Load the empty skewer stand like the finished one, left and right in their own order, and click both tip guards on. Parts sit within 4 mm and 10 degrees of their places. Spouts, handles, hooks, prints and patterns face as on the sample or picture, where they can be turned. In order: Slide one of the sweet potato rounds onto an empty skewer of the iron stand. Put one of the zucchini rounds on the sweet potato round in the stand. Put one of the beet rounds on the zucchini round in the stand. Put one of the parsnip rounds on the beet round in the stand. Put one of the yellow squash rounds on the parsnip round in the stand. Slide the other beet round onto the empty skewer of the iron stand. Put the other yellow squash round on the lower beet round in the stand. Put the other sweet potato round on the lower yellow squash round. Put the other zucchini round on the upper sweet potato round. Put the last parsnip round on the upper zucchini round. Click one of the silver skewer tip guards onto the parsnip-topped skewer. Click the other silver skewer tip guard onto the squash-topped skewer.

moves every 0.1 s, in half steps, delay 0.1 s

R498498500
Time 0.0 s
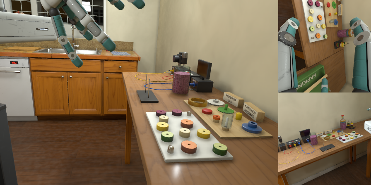C517 R482500360566566535560481422158t500410647i585472647m553573647r447573647l415472647e397379384

Ri502499499l498499499
Ri510497495l490497495
Ri519494489l481494489
Ri518494489l482494489
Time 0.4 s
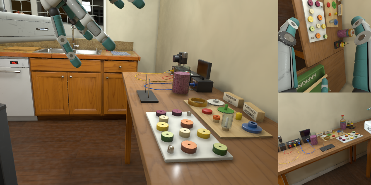C517 R481500360566566535560481422158t500410647i591470644m553573647r447573647l409470644e396379384

Ri516495489l484495489
Ri512496491l488496491
hold
hold
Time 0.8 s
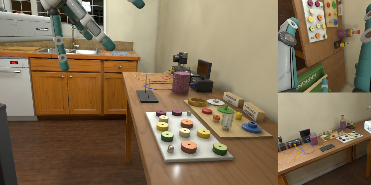C517 R481500360566566535560481422158t500410647i611464631m553573647r447573647l389464631e396379384

R500502500
R510508503499504508500t500504500m498497500r502497500
R520514506501508516500t500507500m496494500r504494500
R527522508500508518500t500510500m494492500r506492500
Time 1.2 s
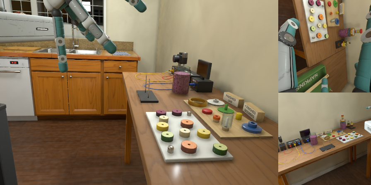C517 R483502361564569533559484421158t500412647i613463629m551571647r449571647l387463629e397379384

R535528511498508520500t500510500m494492500r506492500
R539534512498508520500t500509500m494492500r506492500
R543536512498510518500t500507500m494492500r506492500
R543536514498510518500t500505500m494491500r506491500
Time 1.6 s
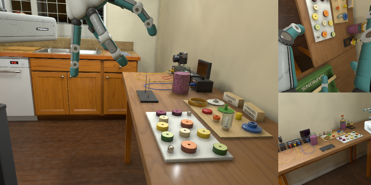C517 R491509363555578529556492417133t500425647i613463629m544560647r456560647l387463629e403380382

R541536514498510518500t500505500m494491500r506491500
R541536514498510518500t500506500m494491500r506491500
R543536516496510518500t500507500m493491500r507491500
R543536514496510518500t500508500m493491500r507491500
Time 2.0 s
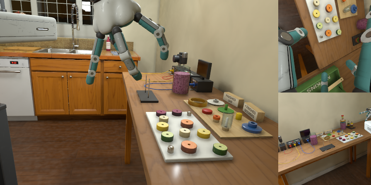C517 R501518367545586524550498413111t500432647i613463629m536550647r464550647l387463629e415383379

R541536514497510516500t500508500m493491500r507491500
R541536514497512516500t500508500m493491500r507491500
R541534514496512518500t500508500m493491500r507491500
R543534514496512518500t500509500m493490500r507490500
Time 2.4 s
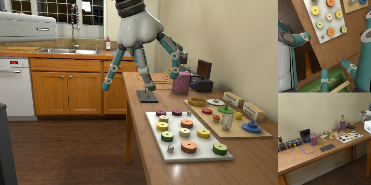C517 R511527370535592518542502409087t500442647i613463629m528539647r472539647l387463629e427388379

R541536514497512516500t500510500m497495500r503495500
R541536514495512516500t500510500m497495500r503495500
R539538514495512516500t500511500m497496500r503496500
R539540514495512516500t500511500
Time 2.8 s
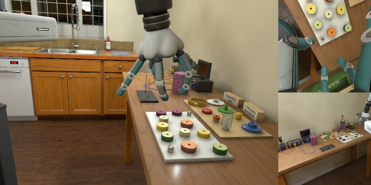C517 R520535373524596512534504406066t500454647i613463629m523532647r477532647l387463629e440396380

R537542513495512516500t500506500
R535542511495512516500t500502499m499499499r501499499
R533544511495512516500t500502500
R531546511493512515500t500502500
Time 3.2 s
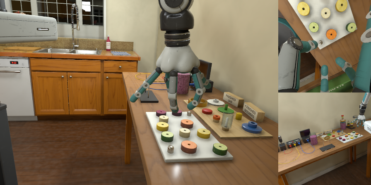C517 R529545376512599506525503403056t500462647i613463629m521529647r479529647l387463629e452406382

R529548509493512513500
R527548508493512511500
R525546508495508510500
R521542508498504504500
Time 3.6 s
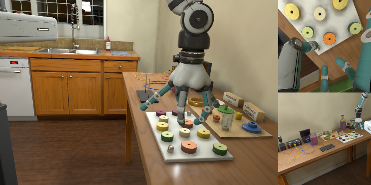C517 R535556378501600500516500401055t500464647i613463629m521528646r479528646l387463629e463419384

R518536506
R512526503
R506516501
R502506500
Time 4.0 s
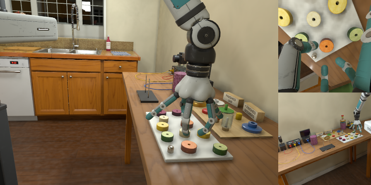C517 R539564379500600500515500401055t500464647i613463629m521528646r479528646l387463629e468428385

hold
hold
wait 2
R496496498
hold
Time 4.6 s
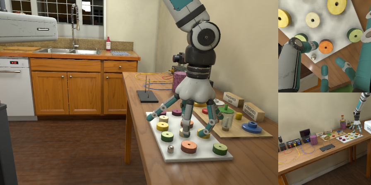C517 R540565379500600500515500401055t500464647i613463629m521528646r479528646l387463629e468429386

hold
hold
R498516496
R501534492
R501546494
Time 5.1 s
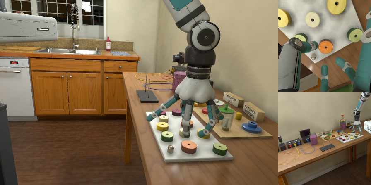C517 R540566379500600500515500401055t500464647i613463629m521528646r479528646l387463629e469430385

R500546496t500502500m500499501r500499501
R498538498t500505500m498497501r502497501
R498526498t500505500
R496512500t500505500m496495500r504495500
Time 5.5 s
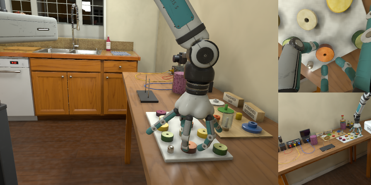C517 R540576378500600500515500401052t500466647i613463629m520528647r480528647l387463629e472437385

Rt500505500m496495500r504495500
Rt500505500m496495500r504495500
R498498498t500500499m499499499r504495499
R498496498t500514493i499501501m492489494r508489494l501501501
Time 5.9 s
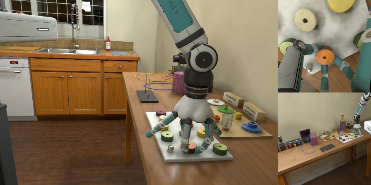C517 R540578378500600500515500401042t500471647i613463629m517524648r483523648l387463629e472438385

R498478498t500528484i496501504m485479486r515480486l504501504
R498454502t500533480i494502505m482476483r517477483l506502505
R495432514t500526485i494502505m486480487r514482487l506502505
R491420531i494502505l506502505
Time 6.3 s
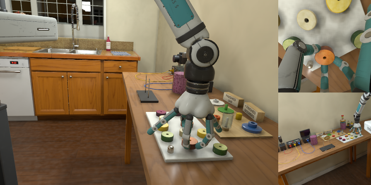C517 R540573379500600500515500401038t500473646i609464632m516522646r484521646l391464632e471435385

R487428557500498500500i494502505l506502505
R483444579t500527484i494502505m485478486r515480486l506502505
R480462591t500530481i494502504m484476484r516478484l506502504
R480472595t500533478m482474481r518475481l504501502
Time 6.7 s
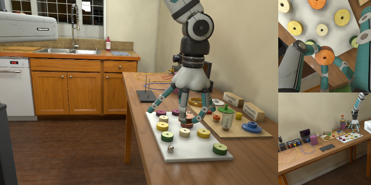C517 R538558391501600500516500401038t500473646i603467638m516523646r484521646l397467638e465423392

R480476595502498502500t500534477m481472480r519474480
R480476595i496501502l504501502
R479476597i495502503l506502503
R479476597500498500500l506502504
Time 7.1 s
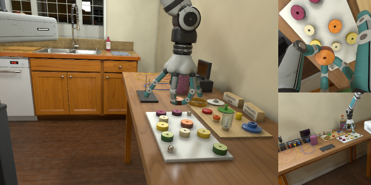C517 R534553412500600500517500401037t500474646i597468641m516523646r484521646l402468641e462418402

R479476597i496501502l505502503
R479476597
R480476595
R480476595502498500500i498501501m482472480
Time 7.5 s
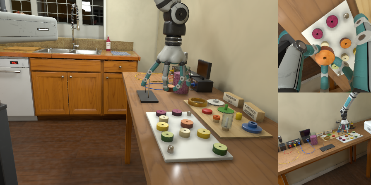C517 R530548434500600499518499402037t500474646i592470644m516523646r484521646l409470645e458416413

R479478597
R479482597
R477486598
R479488599500498500500
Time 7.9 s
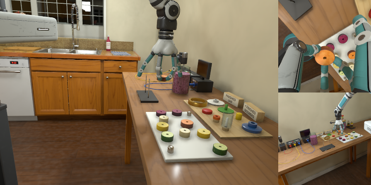C517 R526544456500600500519500402037t500474646i591471645m516522646r484521646l409471645e454416423

R479492599
R477496596
R479498597502498498500
R479500599
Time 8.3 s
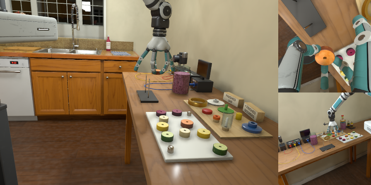C517 R521542479500600499519499402037t500474646i591471645m516522646r484521646l409471645e451420434

R479500599
R479500597500498500500
R480500593
R480500587
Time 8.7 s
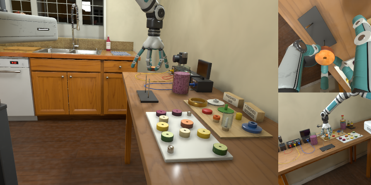C517 R517543501500600499521499402037t500474646i590471645m516522646r484521646l409471645e449428444

R484498565502498500500
R488498541
R492498519
hold
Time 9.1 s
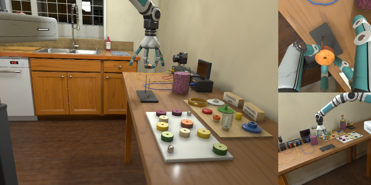C517 R514543516500600499522499402037t500474646i590471645m516522646r484521646l409471645e448437451

R498496498
hold
hold
hold
R492516495
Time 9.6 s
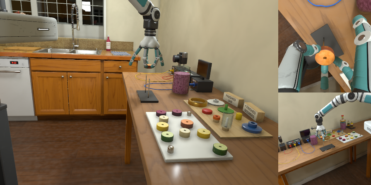C517 R514543517500600500522500402037t500474646i590471645m516522646r484521646l409471645e448438451

R489534491
R489536491
R495528493
R494522495
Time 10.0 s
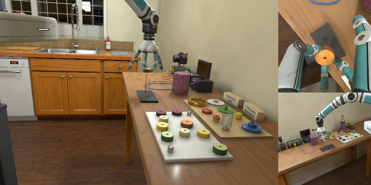C517 R513549516500600500522500402037t500474646i590471645m516522646r484521646l409471645e448439452

R496516498
R498520500
R498534498
R496554498
